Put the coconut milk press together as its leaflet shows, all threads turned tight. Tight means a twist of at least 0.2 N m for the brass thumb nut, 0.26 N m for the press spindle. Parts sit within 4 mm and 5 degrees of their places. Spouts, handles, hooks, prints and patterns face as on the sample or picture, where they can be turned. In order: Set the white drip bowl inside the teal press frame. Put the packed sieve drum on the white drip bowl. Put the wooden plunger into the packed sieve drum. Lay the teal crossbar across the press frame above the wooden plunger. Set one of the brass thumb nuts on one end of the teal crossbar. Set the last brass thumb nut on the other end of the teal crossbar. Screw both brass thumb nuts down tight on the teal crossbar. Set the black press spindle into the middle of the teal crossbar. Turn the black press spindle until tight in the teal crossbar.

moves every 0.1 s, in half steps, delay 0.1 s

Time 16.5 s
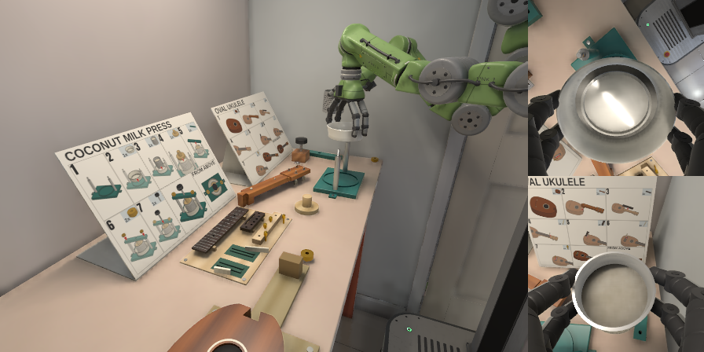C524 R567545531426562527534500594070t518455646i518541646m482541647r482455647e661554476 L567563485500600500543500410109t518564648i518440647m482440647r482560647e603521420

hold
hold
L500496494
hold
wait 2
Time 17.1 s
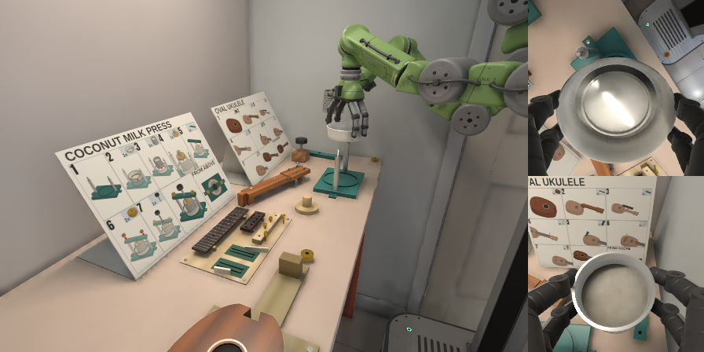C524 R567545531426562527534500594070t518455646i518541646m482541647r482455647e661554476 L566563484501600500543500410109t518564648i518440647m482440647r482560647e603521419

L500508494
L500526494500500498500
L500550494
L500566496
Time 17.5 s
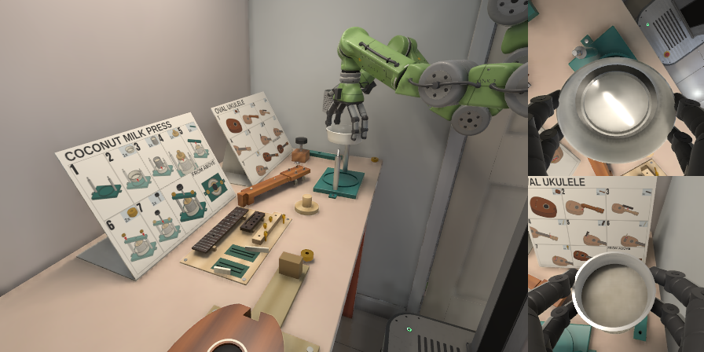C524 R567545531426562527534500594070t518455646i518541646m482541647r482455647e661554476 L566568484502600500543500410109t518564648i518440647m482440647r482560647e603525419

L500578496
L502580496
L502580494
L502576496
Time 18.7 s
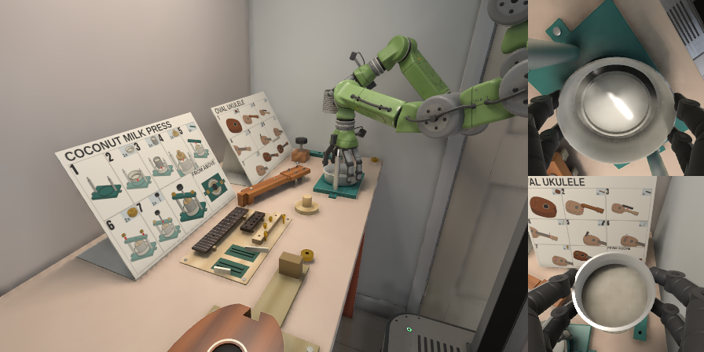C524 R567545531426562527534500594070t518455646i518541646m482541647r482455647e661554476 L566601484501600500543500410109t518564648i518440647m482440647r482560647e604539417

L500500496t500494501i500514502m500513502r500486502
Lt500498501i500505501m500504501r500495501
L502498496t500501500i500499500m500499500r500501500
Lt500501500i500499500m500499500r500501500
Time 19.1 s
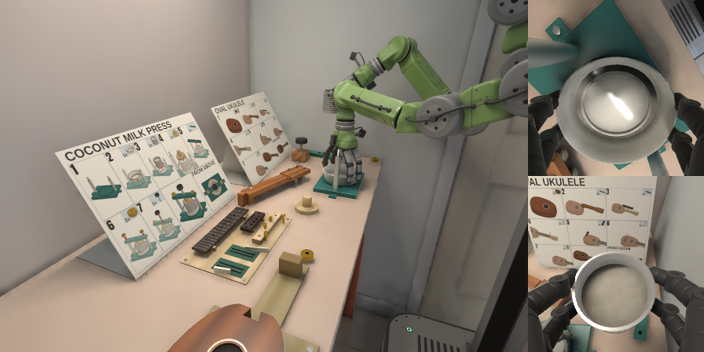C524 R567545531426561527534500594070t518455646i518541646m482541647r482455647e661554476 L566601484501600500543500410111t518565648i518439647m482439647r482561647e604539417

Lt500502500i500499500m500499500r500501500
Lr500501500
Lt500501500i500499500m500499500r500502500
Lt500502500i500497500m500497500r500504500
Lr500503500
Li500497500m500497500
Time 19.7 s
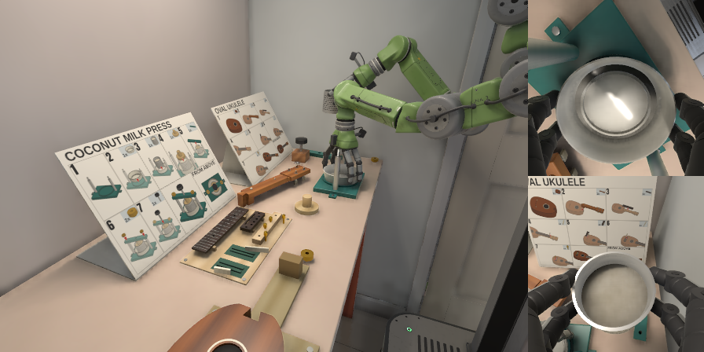C524 R567545531426562527534500594070t518455646i518541646m482541647r482455647e661554476 L566601484502600500543500410120t519569647i518433647m482434647r482566647e604539417

Li500497500m500497500r500502500
L502492496t500502499i500496500m500496500r500504500
L502486498t500501499
Re498502502 L500472498m500498500e496482504
L500454498
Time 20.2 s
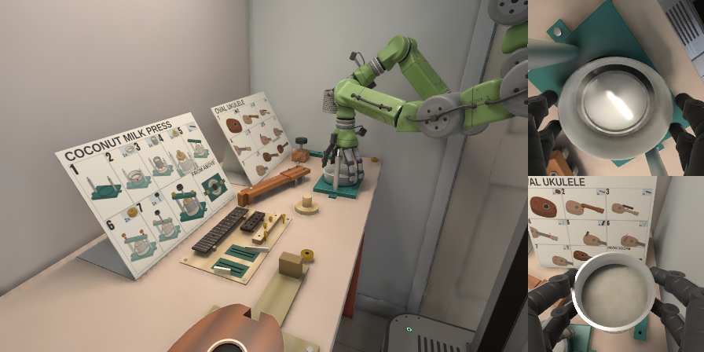C524 R567545531426561527534500594070t518455646i518541646m482541647r482455647e661554476 L566598484502600500543500410125t519570646i518429647m482430647r482570647e604538417

L502432496
L502416496
L502408496500504500500
L502406494498508500500
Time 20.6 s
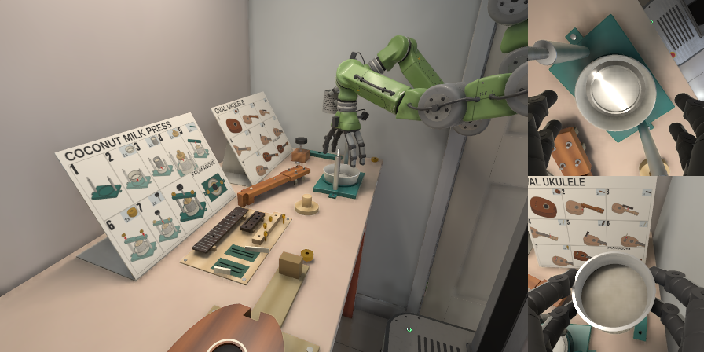C524 R567545531426561527534500594070t518455646i518541646m482541647r482455647e661554476 L566581484501600501542500409125t519570646i518429647m482429647r482570647e604532417

L503422488498518504500
L505444480498532508500
L505472470495548512500
Re498502502 L506494462495562516500t500496500i500503500m500502500r500498500e526492467
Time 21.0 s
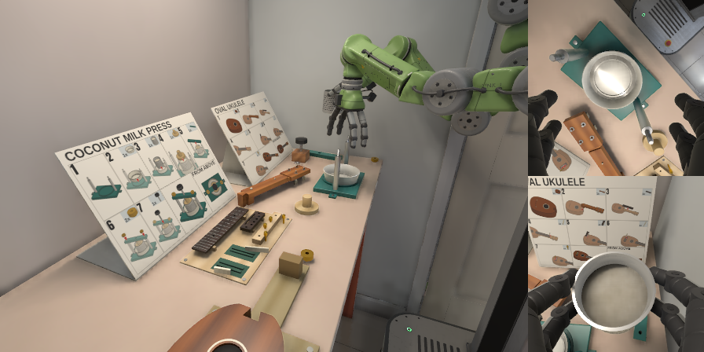C524 R567545531426562527534500594070t518455646i518541646m482541647r482455647e660554476 L566569480496600500520500402125t519570646i518429647m482429647r482570647e606526415

L506506458493568518500t500491500i500508500m500508500r500492500
L504510458491572518500t500488500i500512500m500511500r500489500
L502512458489572520500t500490500i500511500m500511500r500489500
L500514458487572519500t500494500i500511500m500511500r500489500e528524457
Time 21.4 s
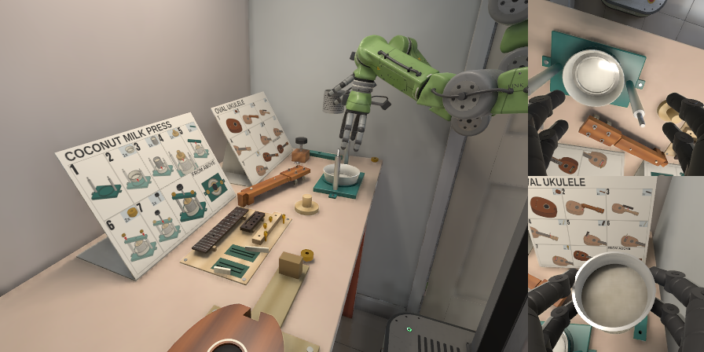C524 R567545531426561527534500594070t518455646i518541646m482541647r482455647e660555476 L567571471482598500467494406101t519558647i518441647m482441647r482559647e613527405

Re500494498 L498514458483572519500t500496500i500511500m500511500r500489500e524532459
L498514460481572519500t500496500i500511500m500511500r500489500
L496514460479570519500t500494500i500511500m500511500r500489500e524520455
Re500500498 L494516460477570519500t500492500i500512500m500511500r500489500e522524455
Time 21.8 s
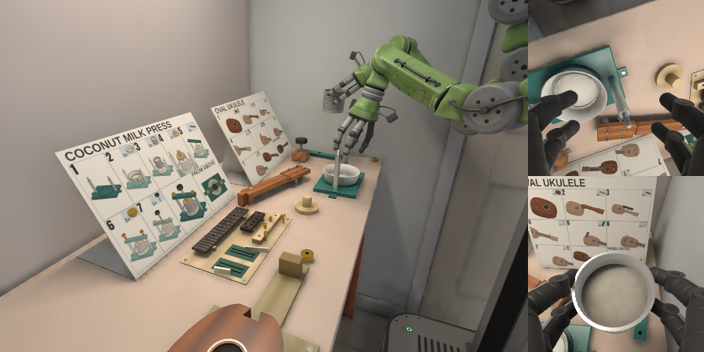C524 R567545531426562527534500594070t518455646i518541646m482541647r482455647e660554476 L565574463468595501426475438082t519552647i518454647m482454647r482546647e619533395

L490514459475570519500t500491500i500512500m500511500r500489500e522516455
L486514461475568521500t500491500i500511500m500512500r500488500e522506453
Re500500500 L484516463473566521500t500492500i500505500m500505500r500495500e522502453
R502496496 L484514465471566521500t500491500i500504500m500505500r500495500
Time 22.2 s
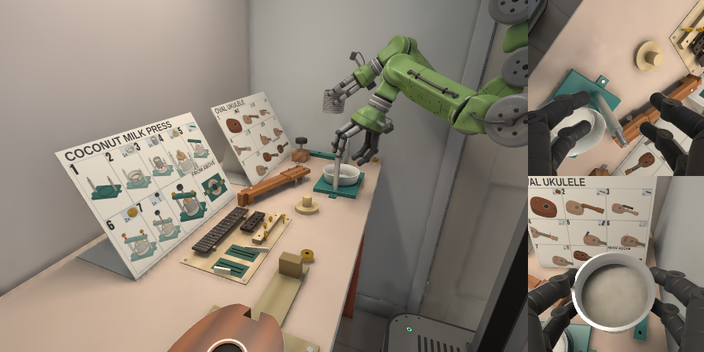C524 R567545531426562527534500594070t518455646i518541646m482541647r482455647e661554476 L562577455455589503411456489058t519541647i518467647m482466647r482534647e624535385

R503496486 L482514465469566523500t500499500
R501496474 L480516467467566522500t500497499i500509498m500509498r500491498
R502500454500502500500 L477514469465564522500t500498500i500501500m500501500r500499500e520508465
R503504436 L475514471463562524500t500495500m500499500r500501500
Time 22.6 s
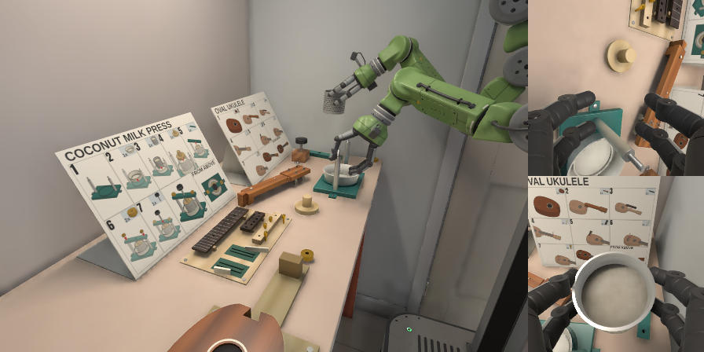C524 R567545526426562527535500594070t518455646i518541646m482541647r482455647e663554474 L556581448444582507428446543048t519536646i518472646m482472646r482528646e628536376

R502508420500504500500 L473514471461560524500t500495501
R500512412 L471514473461560526500t500498499i500503499m500503499r500497499
R502520410500502500500 L471514475459560526500t500498500i500499500m500499500r500501500
R502526412500502498500 L471514477457558526500i500499500m500499500r500501500
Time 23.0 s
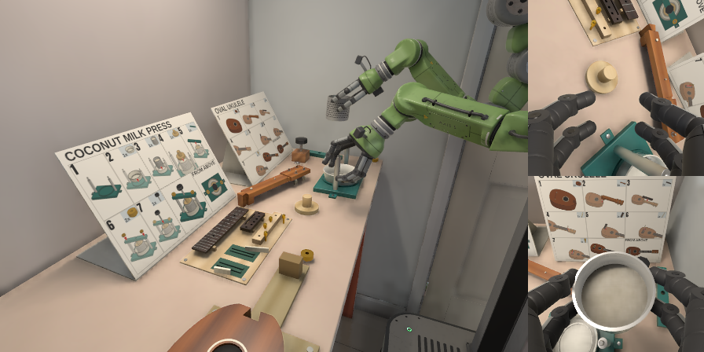C524 R567549508427562529537500593070t518455646i518541646m482541647r482455647e672555469 L550584443433574512467457584045t519532646i518471646m482471646r482529646e632536370

R502532416500504500500 L469512481457556528500
R502540422498504500500 L467512482457554528500
R501552432498502500500 L471512483459548526500
R501562442500502500500 L475512485465540522500
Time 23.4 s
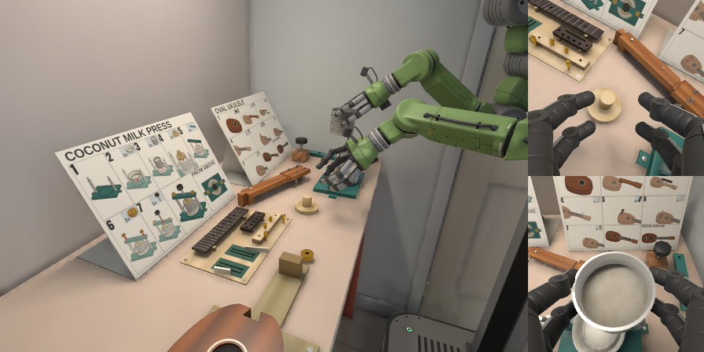C524 R567558491428562532540500592070t518455646i518541646m482541647r482455647e680556471 L542586439426565518511485598045t519531647i518470647m482469646r482531646e636536368

R500564456500502500500 L482506491475528517500
R502558468498502500500 L488502495483518511500
R503542482 L496502496492508506500
R502528492
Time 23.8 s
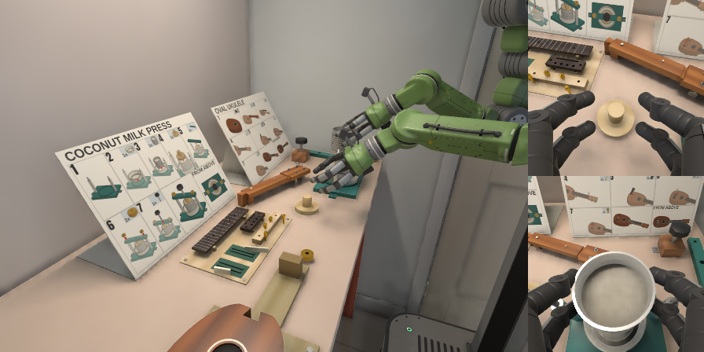C524 R567571484429563533542500591070t518455646i518541646m482541647r482455647e684557474 L539588438423561521526500596045t519531647i518470647m482469646r482531646e637536368

R502512496 L502498500
hold
hold
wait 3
R500496500 L502498500
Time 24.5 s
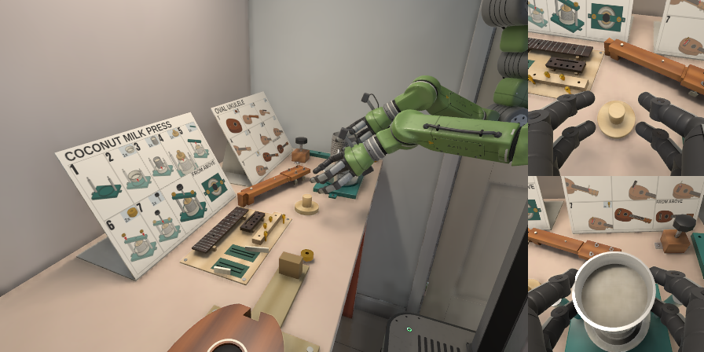C524 R567573484429563532542500591070t518455646i518541646m482541647r482455647e684557474 L539587438423561521526500597045t519531647i518470647m482469646r482531646e637536368

L502498502
hold
R502496498
hold
R502498498
R502506500
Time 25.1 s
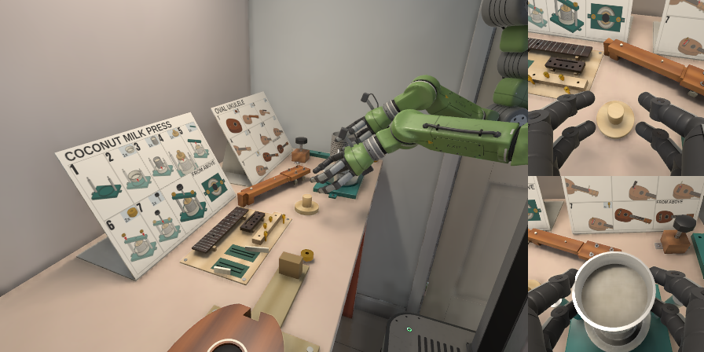C524 R567573484429563532542500591070t518455646i518541646m482541647r482455647e684557474 L539587438423561521526500597045t519531647i518470647m482469646r482531646e637536368

R504518500500500498500
R504538500
R504554500
R504560500
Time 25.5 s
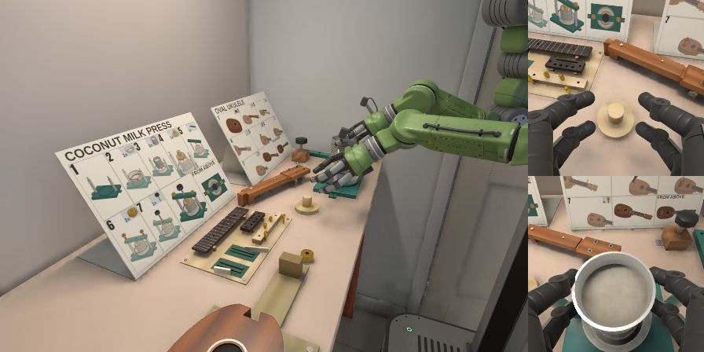C524 R567580484430564532542500591070t518455646i518541646m482541647r482455647e686557474 L539587438423561521526500597045t519531647i518470647m482469646r482531646e637536368

R504556498500500500500
R504544498
R502528498
R502514498
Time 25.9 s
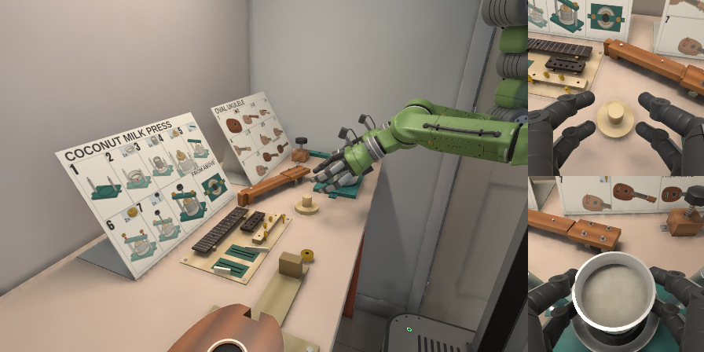C524 R567591484430564533542500591070t518455646i518541646m482541647r482455647e687557474 L539587438423561521526500597045t519531647i518470647m482469646r482531646e637536368

R502506498
hold
R502498500
hold
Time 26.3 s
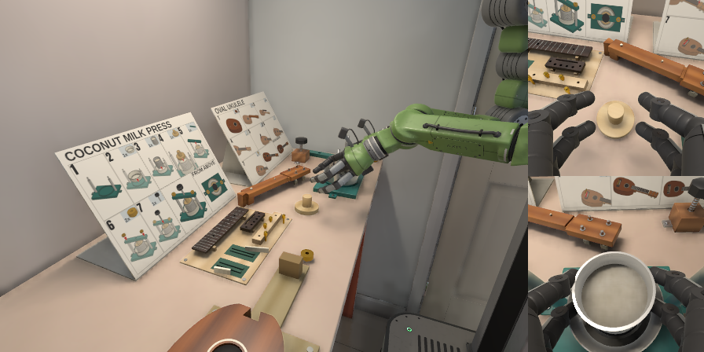C524 R567593484430564532542500591070t518455646i518541646m482541647r482455647e687558474 L539587438423561521526500597045t519531647i518470647m482469646r482531646e637536368

hold
R502498500t500506500i500487499m500487498r500516498
Rt500502500i500496500m500496500r500505500
R502498498t500499500i500501500m500501500r500499500
Rt500499500i500501500m500501500r500499500
hold
Rt500499500i500501500m500501500r500499500
Rt500496500i500504500m500504500r500496500
Rt500496500m500504500
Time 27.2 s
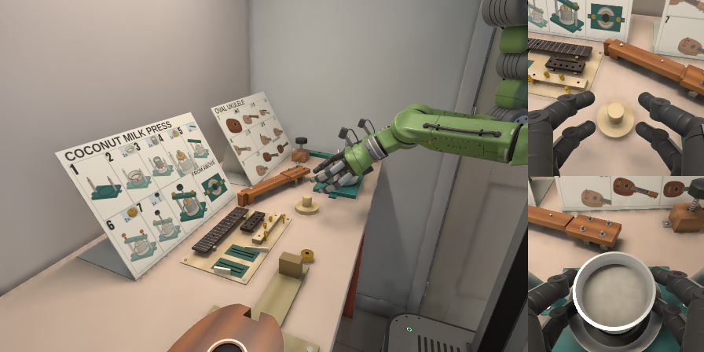C524 R567593484430563532542500591075t518453647i518544647m482544647r482453647e687558474 L539587438423561521526500597045t519531647i518470647m482469646r482531646e637536368

Rt500498500i500504500m500504500r500498500
Ri500503500m500503500r500501500
Rt500499500i500504500m500504500r500499500
R504494498t500497500i500505500m500505500r500497500
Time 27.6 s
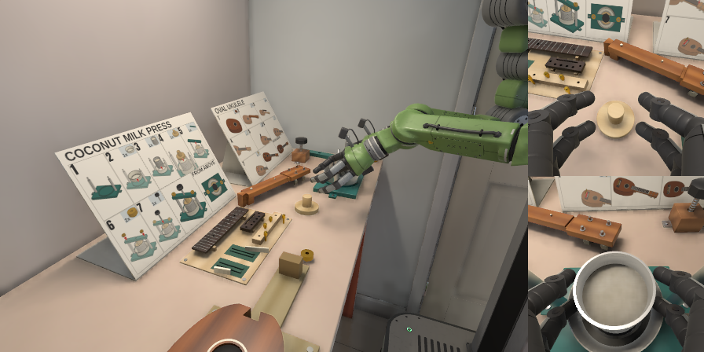C524 R567593484430563532542500591083t518450647i518549647m482549647r482450647e687558474 L539587438423561521526500597045t519531647i518470647m482469646r482531646e637536368

R510486496
R520470491
R531456487498502500500
R539442490494508500500
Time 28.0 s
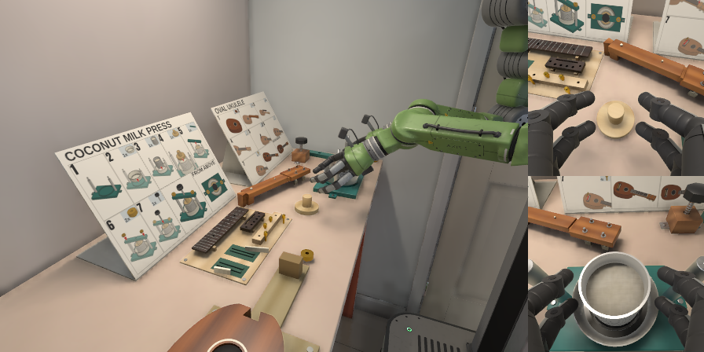C524 R571587482430564532542500591089t518447647i518552647m482552647r482448647e690556476 L539587438423561521526500597045t519531647i518470647m482469646r482531646e637536368

R542436500490516500500
R537444518480528499500
R530456537470542501500t500506500i500498500m500498500r500503500
R519468555464556502500t500512500i500492500m500492500r500508500
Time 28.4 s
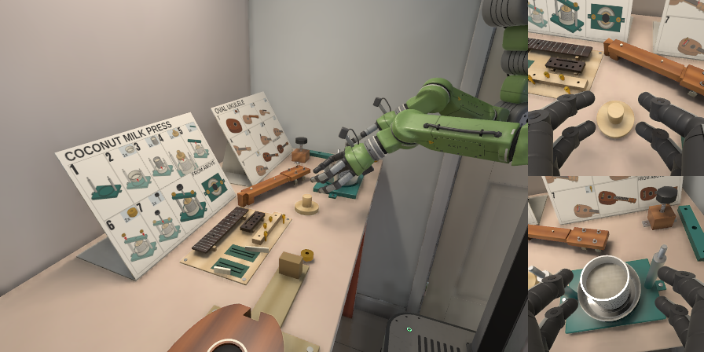C524 R579575486437569536559513579088t518448647i518552647m482552647r482448647e691554476 L539587438423560521526500597045t519531647i518470647m482469646r482531646e637536368

R513476565460562502500t500513500i500488500m500488500r500512500
R509480570458566504500t500508500i500488500m500488500r500512500
R505484574460568504500i500488500m500488500r500512500
R500490576462570504500t500502500i500494500m500490500r500505500
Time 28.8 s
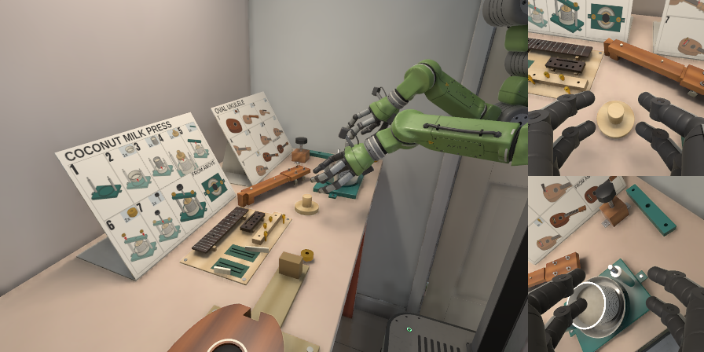C524 R582571500453579539587534536062t518461647i518539647m482539647r482462647e680556470 L539587438423560521526500597045t519531647i518470647m482469646r482531646e637536368

R498494576464570504500t500504500i500495500m500495500r500505500
R493500574466572506500t500505500i500496500m500497500r500504500
R489504574468572506500t500505500m500498500
R487508573470572507500t500502499i500496499m500496499r500503499
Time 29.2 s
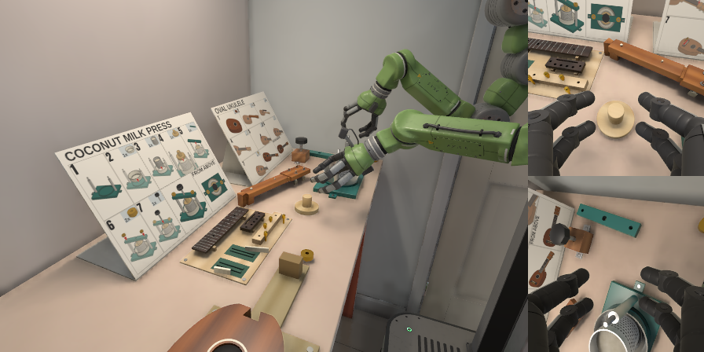C524 R581571517470588537589540477051t518466647i518533647m482533647r482467647e662555473 L539587438423561521526500597045t519531647i518470647m482469646r482531646e637536368

R483514571470572507500t500506499i500490498m500490498r500509498
R481520567472574507500t500502500i500497500m500497500r500503500
R479524565474574505500t500500501i500502501m500503501r500498501
R475530561476574505500
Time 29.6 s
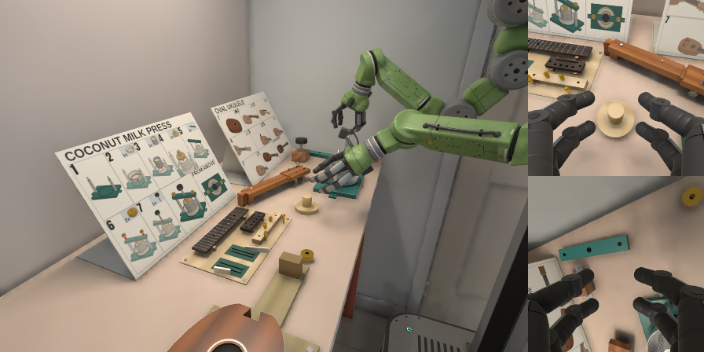C524 R577576532485594529559532426044t518469646i518529646m482529646r482471646e646553482 L539587438423561521526500597045t519531647i518470647m482469646r482531646e637536368

R473532559476574505500
R471536555478576505500
R470540551480576505500
R470544549480576505500
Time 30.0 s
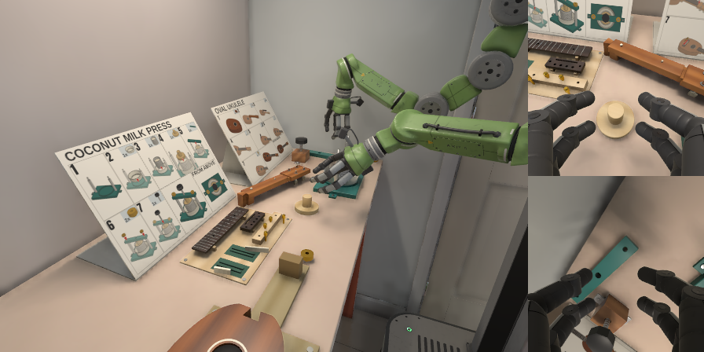C524 R570585544496598517507517402047t518468647i518531647m482532647r482468647e633549493 L539587438423561521526500597045t519531647i518470647m482469646r482531646e637536368

R470544545480574503500
R472542539482568503500
R475538531484560501500
R483528521490544502500
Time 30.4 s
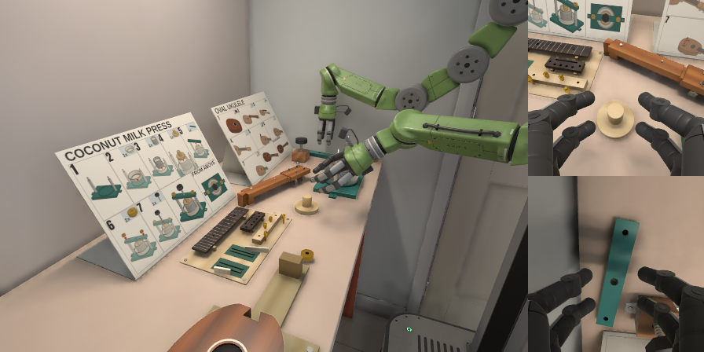C524 R564594553501600503457503410048t518468647i518531647m482532647r482468647e624542504 L539587438423561521526500597045t519531647i518470647m482469646r482531646e637536368

R489516512494526502500
R496508504498512502500
hold
hold
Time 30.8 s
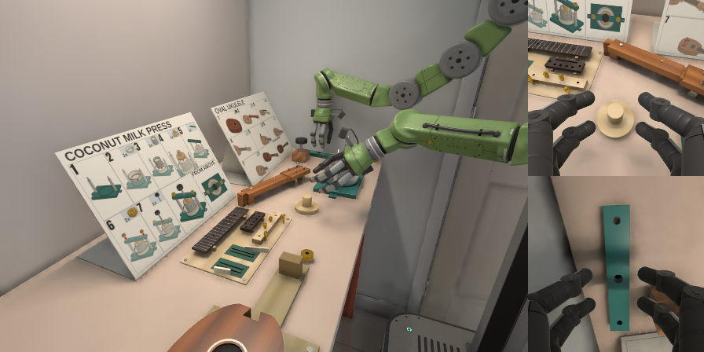C524 R562597554501600500445500416048t518468647i518531647m482532647r482468647e622540506 L539587438423561521526500597045t519531647i518470647m482469646r482531646e637536368

hold
hold
hold
L494508500
R502500498e498498500 L484518501e493518514
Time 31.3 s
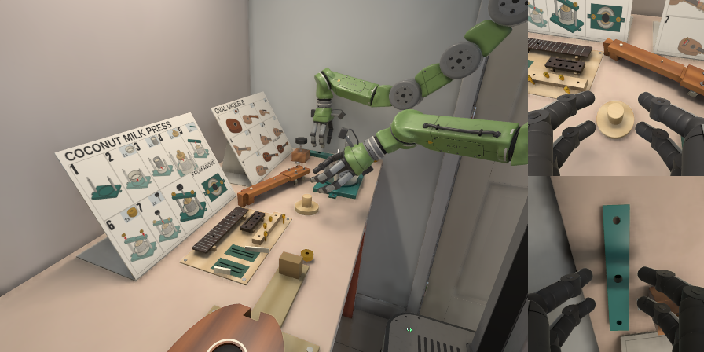C524 R562597554501600500446501416048t518468647i518531647m482532647r482468647e622540506 L539588438423561521526500597045t519531647i518470647m482469646r482531646e637537368

R502514496e502504498 L474532505e487530521
R500532494500500502500 L466542508502500502500
R500548494 L470540507
R500550496 L478530505
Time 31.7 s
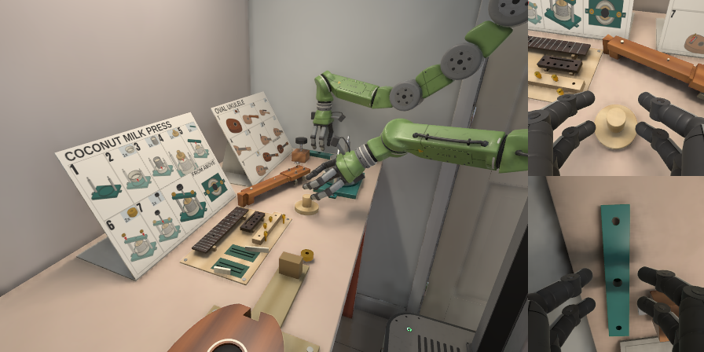C524 R562602554500600500446500416048t518468647i518531647m482532647r482468647e623542506 L532595440423560521526500597045t519531647i518470647m482469646r482531646e633542373

R502536496 L488520501
R502516498 L496508500
R502504498 L500502498
R502500498
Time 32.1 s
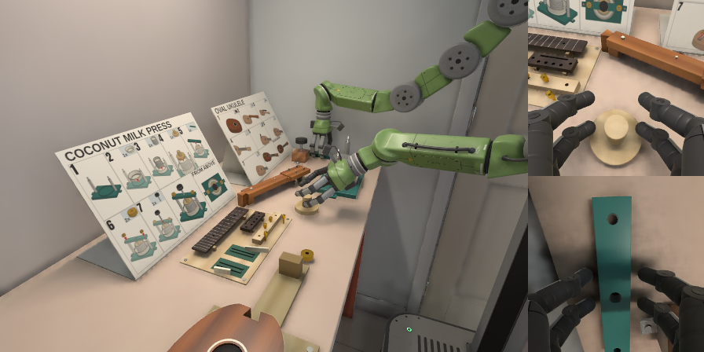C524 R562609554500600500446500416048t518468647i518531647m482532647r482468647e623542505 L530599441423560521526500597045t519531647i518470647m482469646r482531646e632544375

hold
Rt500503500i500497500m500497500r500503500 Lt500497500i500503500m500502500r500498500
Rt500509500i500491500m500491500r500509500 Lt500492500i500508500m500508500r500492500
Rt500513500i500488500m500488500r500512500 Lt500488500i500512500m500512500r500488500
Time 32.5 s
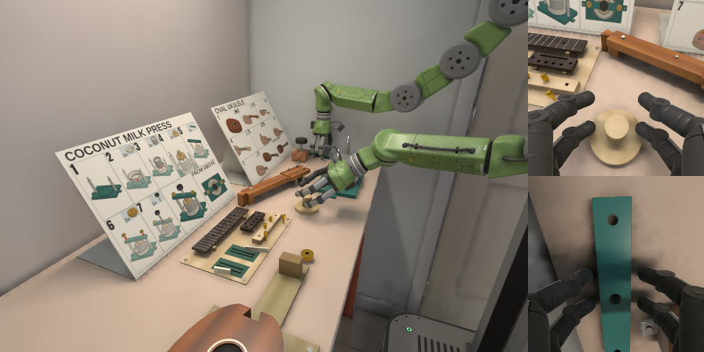C524 R562609553500600500446500416045t518470647i518530647m482530647r482470647e623542505 L530599441423560521526500597042t519529647i518471647m482470646r482530646e632544375

Rt500513500i500487500m500487500r500512500 Lt500489500i500511500m500512500r500488500
Rt500502499i500498499m500498499r500502499 Lt500496499i500506499m500505499r500495499
Rt500505497i500490496m500490496r500509496 Lt500492497i500512496m500512496r500488496
Rt500511494i500482492m500482492r500517492 Lt500488495i500518492m500519492r500481492
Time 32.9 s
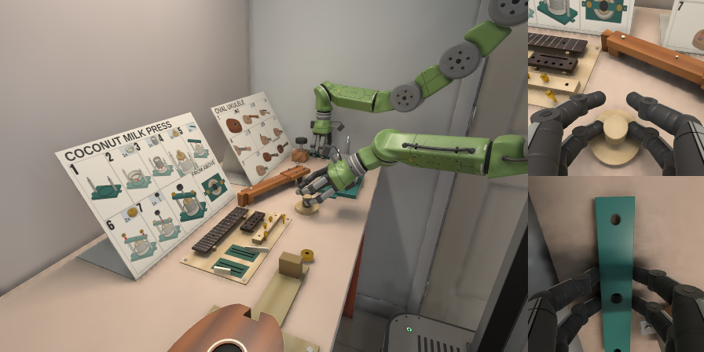C524 R562609553500600500446500416030t518477647i518524647m482523647r482477647e623542506 L530599441423560521526500597019t519518646i518482646m482480646r482520646e632544375

Rt500514494i500480492m500480492r500520492 Lt500488496i500517493m500520492r500480492
Rt500513495m500481493r500519493 Lt500494497i500510496m500520492
Lt500501500i500501500m500516494r500485494
Lt500509504i500488506m500503501r500498501
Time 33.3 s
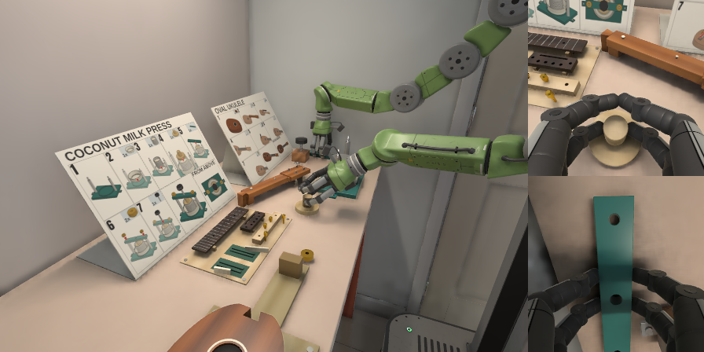C524 R562609553500600500446500416028t518478646i518522646m482522646r482478646e623542505 L530599441423560521526500597000t519509643i518496641m482481646r482519646e632544375

R502490498 Lt500508504r500497501
R502482498 L502498498i500490504
R502466500 L502494498m500505500r500495500
R502450498 L502486498m500506499r500494499
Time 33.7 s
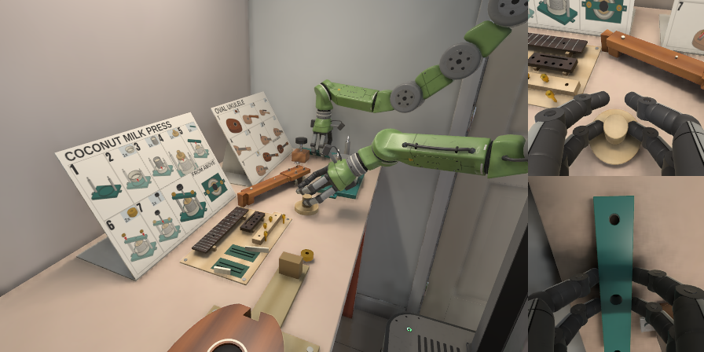C524 R562606554500600500446500416028t518478646i518522646m482522646r482478646e623542505 L530599441423560521526500597016t519517646i518484646m482480648r482520648e632543375

R506436494 L502470498
R513436489 L502456498m500507498r500493498
R529454475 L502444498m500508497
R544474464 L502438498r500492498
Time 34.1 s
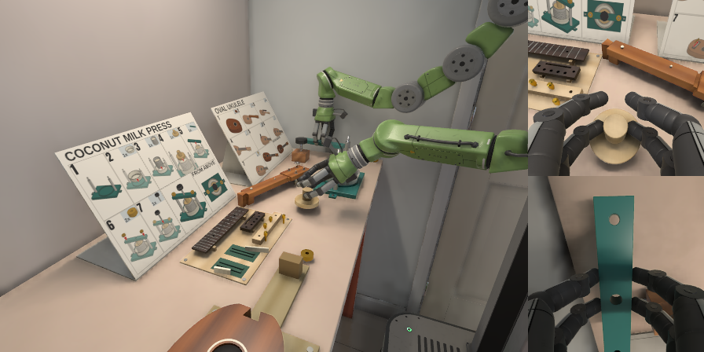C524 R565594551499600500446500416028t518478646i518522646m482522646r482478646e626543503 L530590441423560521526500597017t519517647i518484646m482480648r482520648e633541374

R544488466 L502452498m500509497r500491497
R531494473 L500470498
R517498485 L500486498m500509497r500490497
Lm500510496
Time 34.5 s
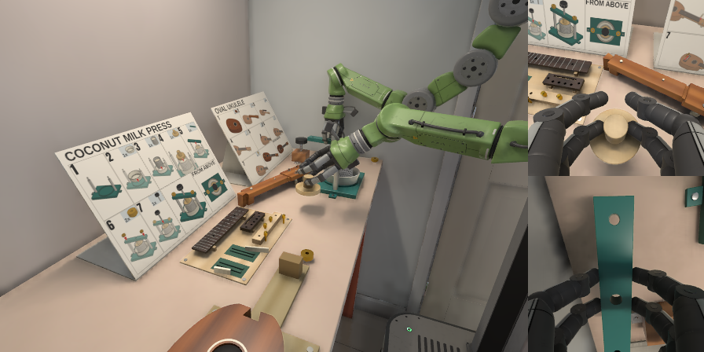C524 R572592546499600501446500416028t518478646i518522646m482522646r482478646e631547499 L530583441423560521526500597017t519517647i518484646m482481648r482519648e633539373

L500500500r500489496
Lm500511496
R502498498
Lm500512496r500488496
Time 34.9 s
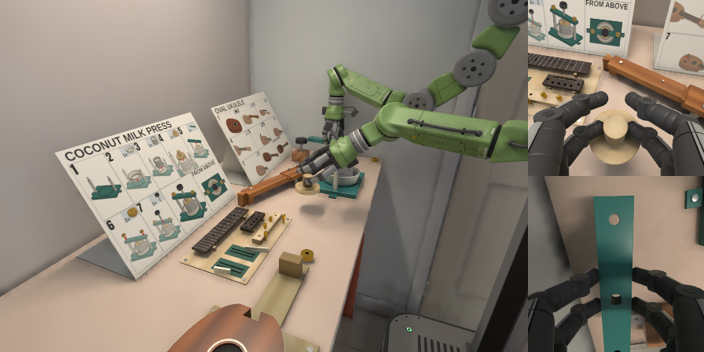C524 R572592546500600500446500416028t518478646i518522646m482522646r482478646e631547499 L530583441423560521526500597017t519517647i518484646m482480647r482519647e633539373

L502498496m500513496
L502498496r500488495
Lm500514495r500487495
hold
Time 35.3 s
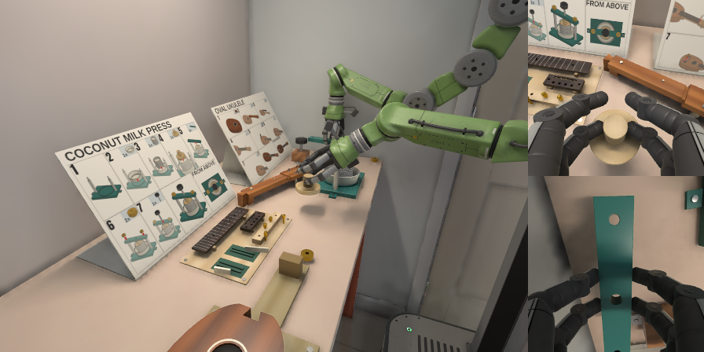C524 R572592546500600500446500416028t518478646i518522646m482522646r482478646e631547499 L530583440423560521526500597017t519517647i518484646m482480647r482519647e633539373

Lm500515495r500487495
Lr500486495
R502492498e500498500 L502494498m500516495e498492502
R502480498e500486500 L502482498m500516494r500485495e498480502
R502466498e498472502 L502466498m500517494e498472502
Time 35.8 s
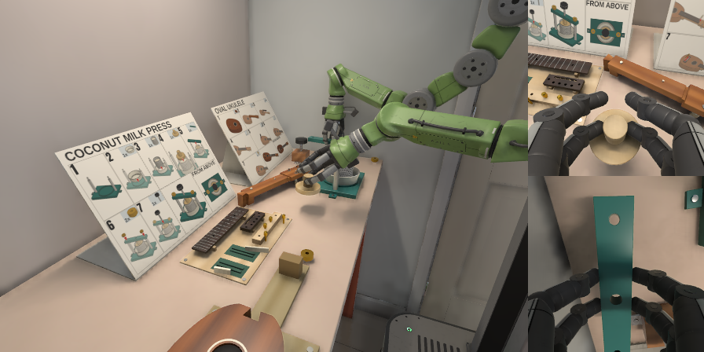C524 R572592546500600500446500416028t518478646i518522646m482522646r482478646e631546499 L530582441423560521526500597017t519517647i518484646m482481647r482519647e633537373

R502460498e498466502 L502460498e498468502
R502466498e500468500 L502468498r500484495e498470502
R502480498e500476500 L502484498m500518493e498478504
Re502490500 Lr500483494e498492502
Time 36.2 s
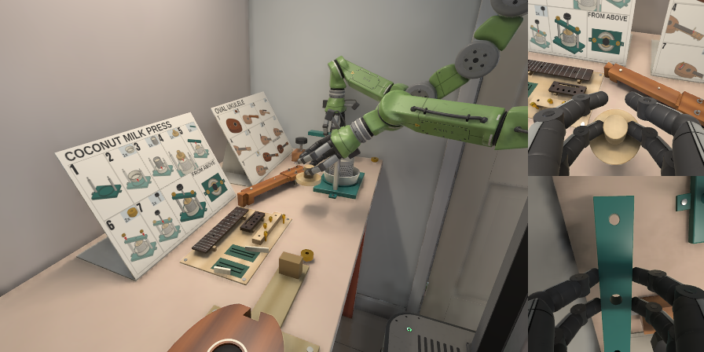C524 R572584546500600500446500416028t518478646i518522646m482522646r482478646e631540499 L530575441423560521526500597017t519517647i518484646m482481647r482519647e633530373

Lm500519493
hold
L502496498m500519493r500482493
hold
